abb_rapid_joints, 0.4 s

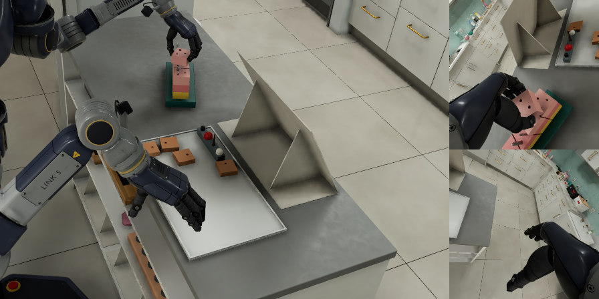R joints 71 90 -47 96 79 -98 20, 468 -362 361, 0 0 -100, 100 0 0, 96, tips 15 -12 123, 21 106 124, 4 106 125, -13 107 122, -28 104 102. L joints 81 66 -51 68 76 -87 -44, 454 551 166, -1 0 -100, -95 31 1, 47, tips 15 -16 124, 21 -78 125, 4 -78 126, -13 -78 122, -27 -75 109. Torso joints 613. Base. Camera 505 -1142 1151, 6 78 -63, 100 0 9
T_ROB_R: MoveAbsJ [71.1,89.9,-47.4,96.4,79.4,-98.2,20.2], vmax, fine, tool0;
T_ROB_R: g_MoveTo 96.0;
T_ROB_R: Set_thumb [14.9,-12.0,123.1];
T_ROB_R: Set_index [21.1,105.6,124.2];
T_ROB_R: Set_middle [3.9,106.3,125.3];
T_ROB_R: Set_ring [-12.5,106.7,121.6];
T_ROB_R: Set_little [-28.1,104.4,102.2];
T_ROB_L: MoveAbsJ [81.1,65.7,-50.7,68.2,76.5,-86.5,-43.6], vmax, fine, tool0;
T_ROB_L: g_MoveTo 47.2;
T_ROB_L: Set_thumb [14.6,-15.9,124.2];
T_ROB_L: Set_index [21.2,-78.1,125.3];
T_ROB_L: Set_middle [4.1,-78.1,125.5];
T_ROB_L: Set_ring [-12.9,-78.0,121.7];
T_ROB_L: Set_little [-27.4,-75.1,109.3];
Set_torso [612.6];
Set_base [0.0,0.0,0.0];

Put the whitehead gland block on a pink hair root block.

T_ROB_L: MoveAbsJ [81.8,68.2,-50.3,61.3,71.1,-80.2,-35.5], vmax, fine, tool0;
T_ROB_L: g_MoveTo 32.2;
T_ROB_L: Set_thumb [15.3,-31.9,121.3];
T_ROB_L: Set_index [21.1,-70.9,124.7];
T_ROB_L: Set_middle [4.3,-72.1,124.5];
T_ROB_L: Set_ring [-12.7,-75.2,121.5];
T_ROB_L: Set_little [-27.3,-75.1,109.3];
Set_base [-0.2,0.0,0.0];
